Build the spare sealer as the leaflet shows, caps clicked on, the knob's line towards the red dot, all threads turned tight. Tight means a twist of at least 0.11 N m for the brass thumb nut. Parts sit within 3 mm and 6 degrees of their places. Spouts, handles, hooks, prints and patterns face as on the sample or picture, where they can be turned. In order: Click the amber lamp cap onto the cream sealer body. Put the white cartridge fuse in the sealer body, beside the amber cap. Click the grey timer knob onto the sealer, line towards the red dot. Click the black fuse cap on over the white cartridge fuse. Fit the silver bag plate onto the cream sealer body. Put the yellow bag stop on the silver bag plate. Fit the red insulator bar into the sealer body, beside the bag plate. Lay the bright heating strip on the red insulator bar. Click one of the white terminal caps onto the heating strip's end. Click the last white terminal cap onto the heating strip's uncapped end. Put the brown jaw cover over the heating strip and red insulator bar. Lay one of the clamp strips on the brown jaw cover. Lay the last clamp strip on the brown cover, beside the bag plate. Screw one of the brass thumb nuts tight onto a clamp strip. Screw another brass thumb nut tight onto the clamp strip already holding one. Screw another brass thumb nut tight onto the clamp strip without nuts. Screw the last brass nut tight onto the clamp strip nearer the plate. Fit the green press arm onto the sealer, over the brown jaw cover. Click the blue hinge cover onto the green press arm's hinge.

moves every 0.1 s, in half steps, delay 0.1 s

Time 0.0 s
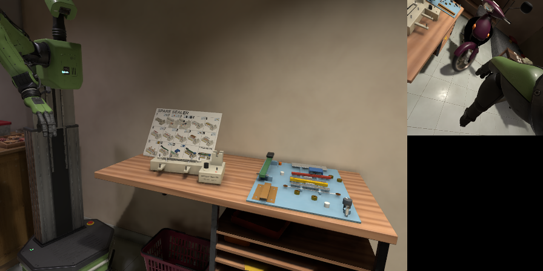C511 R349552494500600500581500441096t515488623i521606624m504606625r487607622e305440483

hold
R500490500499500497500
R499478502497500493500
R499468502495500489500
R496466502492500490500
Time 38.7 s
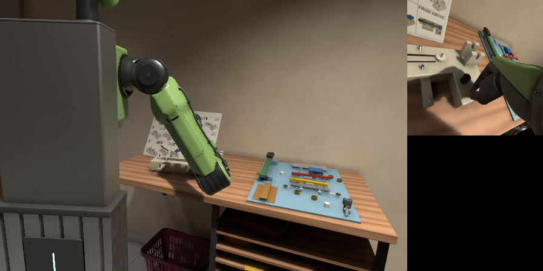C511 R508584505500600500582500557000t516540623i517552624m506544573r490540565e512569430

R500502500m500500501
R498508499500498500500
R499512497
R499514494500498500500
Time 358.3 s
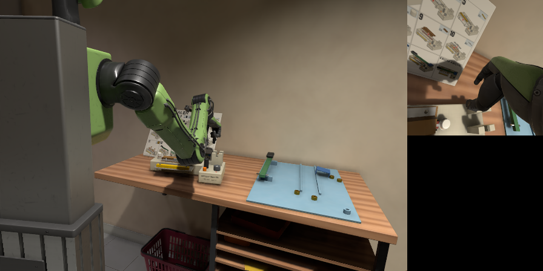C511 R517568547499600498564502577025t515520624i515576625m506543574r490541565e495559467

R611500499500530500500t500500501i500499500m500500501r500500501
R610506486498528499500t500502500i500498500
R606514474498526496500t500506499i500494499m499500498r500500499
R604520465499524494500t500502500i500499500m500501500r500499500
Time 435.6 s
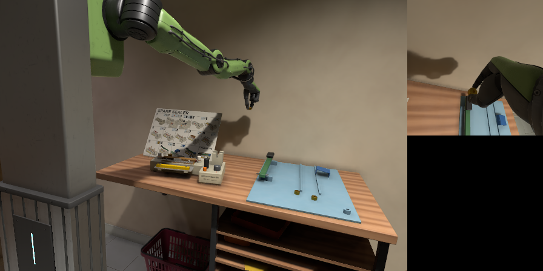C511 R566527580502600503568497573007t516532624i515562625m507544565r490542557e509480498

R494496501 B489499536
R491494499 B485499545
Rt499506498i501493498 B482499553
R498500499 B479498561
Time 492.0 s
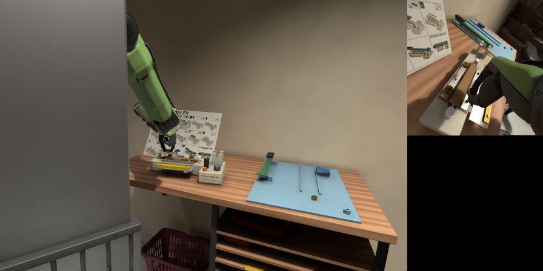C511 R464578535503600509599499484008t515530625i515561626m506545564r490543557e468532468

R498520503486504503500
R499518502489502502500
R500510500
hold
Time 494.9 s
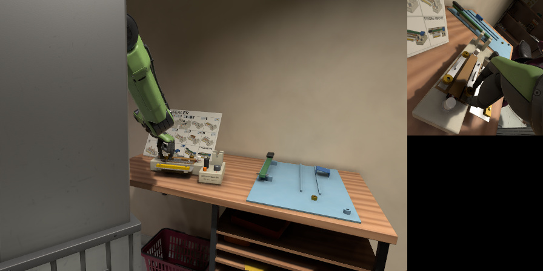C511 R464585533502600500598498481014t515526625i515566626m506545564r490543557e465533468

R502500526501500503500t501504499m500498504r500499505
R507500536499500504500m500499504
R515498536501500503500t506506500
R491498532504500508500t507508499i500499500
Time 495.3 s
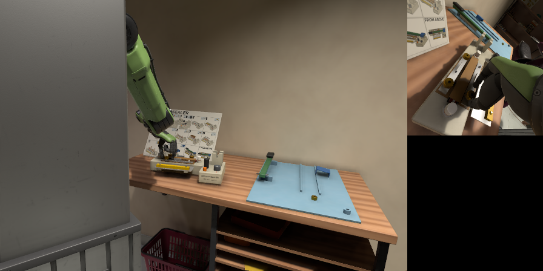C511 R465585534501600498598498481017t510523624i515567625m506543569r490541563e464531471

R464500526503500509500t508510499m500501502
R469502504501498506500
R487502472499498497500t500500501r500499501
R486498460502498497500t498497501i501495500m500500501
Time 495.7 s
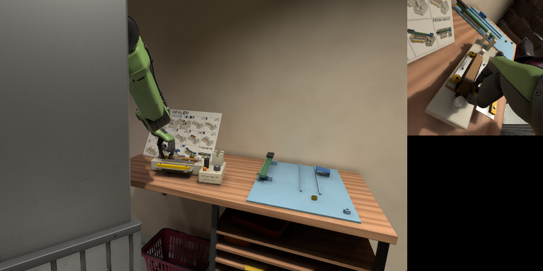C511 R462585538497600500598503481010t518531624i515570626m506543571r490541563e461531472

R484498463504498498500t497497500m500500501
R513500480499500494500i500495500
R547502497497502491500i500499500m500500501r500500501
R538500515498502496500m500500502
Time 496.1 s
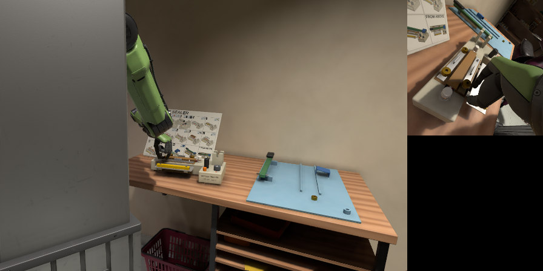C511 R461585531500600501598500482010t515529624i515565626m506543572r490540564e464534468

R511500527499500502500r500500501
R504498534499500504500
R510498535501500503500t505501500
R488500526503500507500t507504500
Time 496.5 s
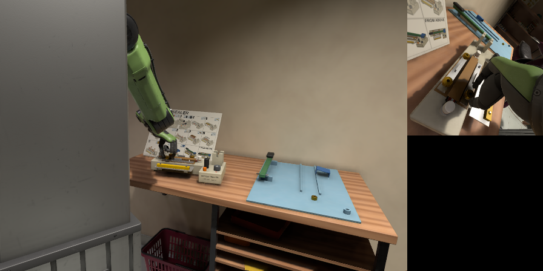C511 R466585535501600499598499481014t510525624i515565626m506543574r490540565e464531471

R462500511502502508500t507507500
R466500487502500504500t503505500
R486498470501500496500t500501500i500500499
R488500461501498496500t498500500
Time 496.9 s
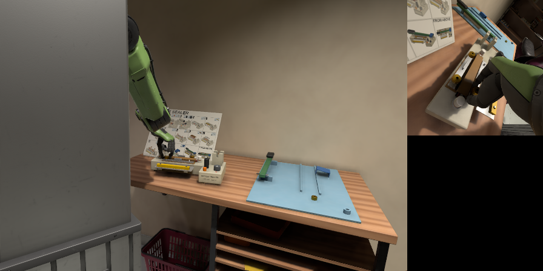C511 R462585538497600500598503481013t517529625i516569627m506543574r490540565e461531472

R484500466t498499500i499495498
R513500480499500494500i500496499
R545500494497502491500i500499500
R539500514498502496500
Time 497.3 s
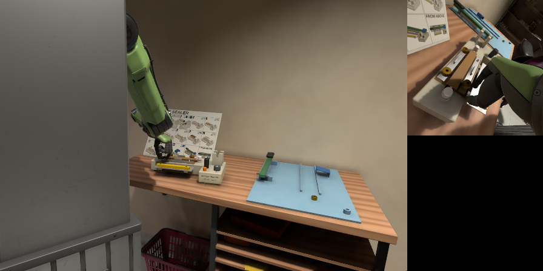C511 R461585532500600501598500482010t515529625i515565625m506543574r490540566e464534468

R511502527501500503500
R506498535
R510498535501500503500t505501500
R488500526501502506500t508504499
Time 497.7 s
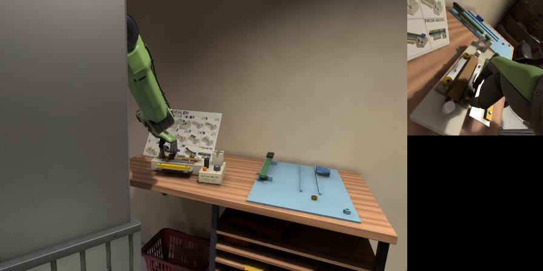C511 R466585535501600500598499481014t509525625i515565625m506543574r490540566e464531470

R460500510502502508500t508508499
R466500487501500503500
R488498471t500501500
R486500462501498496500t498499500
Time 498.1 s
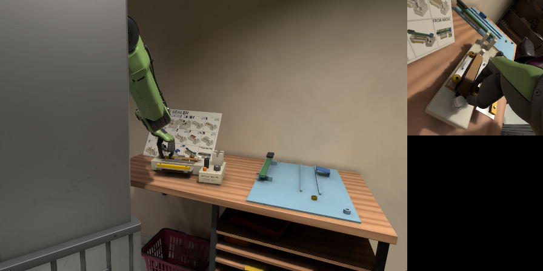C511 R462585538497600500598503481012t517529624i515569626m506543574r490540566e461531472

R483500465i500495499
R513500480499498494500i500496499
R547500495497500491500i500499500
R538500515498502496500
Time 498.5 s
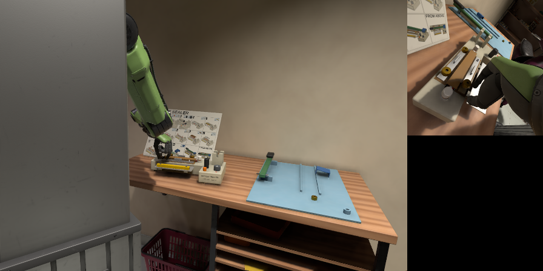C511 R461585532500600501598500482011t515528624i515565625m506543574r490540566e464534468

R511502527499502502500i500501500
R506498535502500504500
R511498534501500503500
R488500526501500506500t507504500
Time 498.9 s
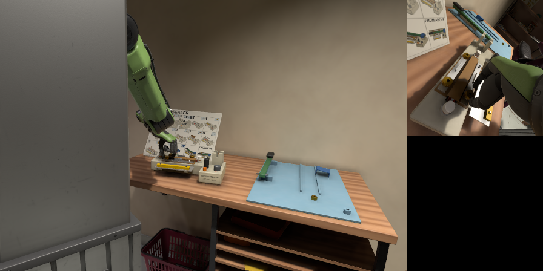C511 R466585535501600499598499481015t510525624i515565625m506543574r490540566e464531471

R462500511502502508500t507508500
R466500487502500504500
R486498470499500497500t500501500
R488500461501498496500t498499500i499495500
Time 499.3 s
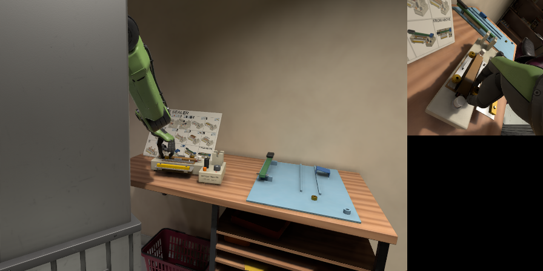C511 R462585538497600501598503481012t517529625i515569626m506543574r490540566e461531472

R484500466
R513500480499500494500i500495500
R545500496497502491500i500499500
R539500514498502496500
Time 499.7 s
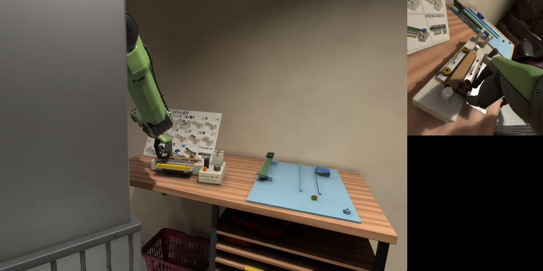C511 R461585532500600501598500482011t515528625i515565626m506543574r490540566e464534468

R511502527499500502500i500501500
R506498535
R510498535501500503500t505501500
R488500526503502507500t507504500
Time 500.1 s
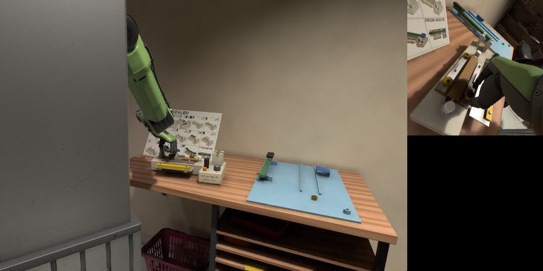C511 R466585535501600499598499481014t510525625i515565626m506543574r490540566e464531471

R460500510502502508500t507508499
R466500487501500503500
R488498471t500501500
R488500461501498496500t498499500i500495499
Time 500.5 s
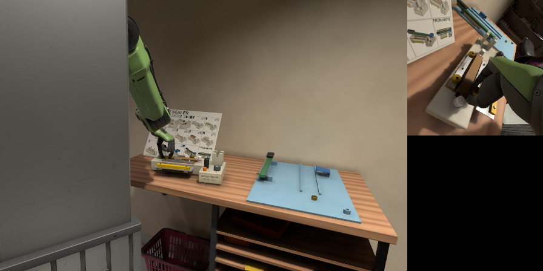C511 R462585538497600500598503481013t517529624i515570627m506544574r490540566e461531472

R483498465502498497500i500495498
R513500480499498494500i500496499
R547502495497500491500i500499500
R539500514498502496500i500501500
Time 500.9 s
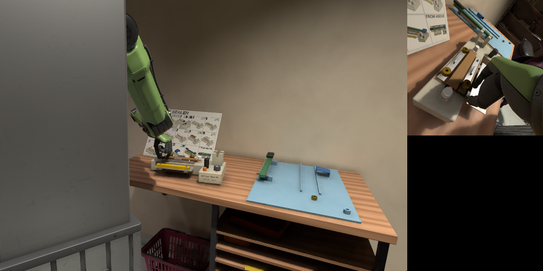C511 R461585532500600501598500482011t515528624i515564625m506543574r490540566e464534468

R511500527501502503500i500501500
R506498535
R510498535501500503500t505501500
R488498526501500506500t507504500
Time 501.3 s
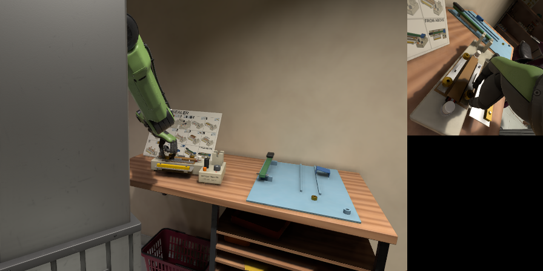C511 R466585535501600500598499481015t510524624i515565625m506543574r490540566e464531471

R460500510502502508500t508508499
R466500487t503506499
R488498471499500497500t500501500
R488500461501498496500t498499500i500495499
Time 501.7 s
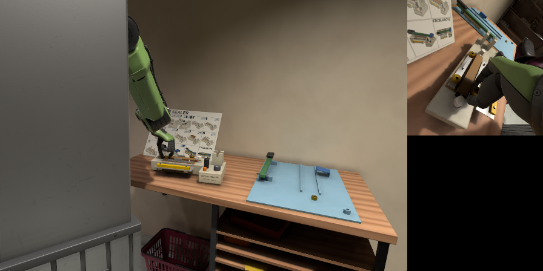C511 R462585538497600500598503481013t517529624i515570626m506543574r490540566e461531472

R480500465i500494499
R499502480499498497500
R520502494498500496500i500499500
R522500503498502496500i500501500
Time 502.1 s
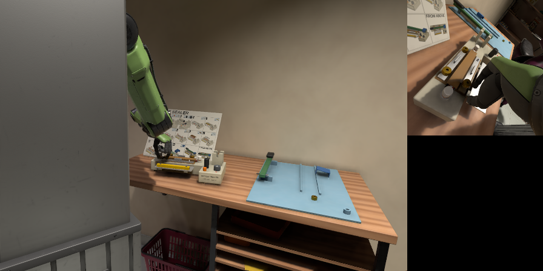C511 R460585532500600501598500482011t515528624i515564625m506543574r490540566e463534468

hold
R501498498
hold
hold
